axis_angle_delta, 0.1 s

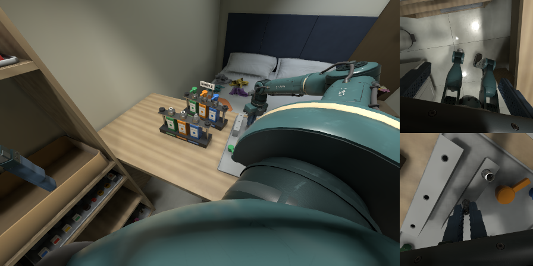R 290 -663 58, 1 1 -100, -40 -92 -1, 11. L 334 112 331, 0 0 -100, 0 -100 0, 110. Base. Head -45 45. Camera 87 -58 545, 50 -50 -71, -71 -71 0

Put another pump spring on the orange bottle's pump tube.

right position: 0.1 0.2 1.9; rotation: 0.00 0.00 1.00 0.5; gripper: 1.0
left position: 0.0 0.0 0.0
base: 0.0 0.0 0.0
head: 0.1 0.0
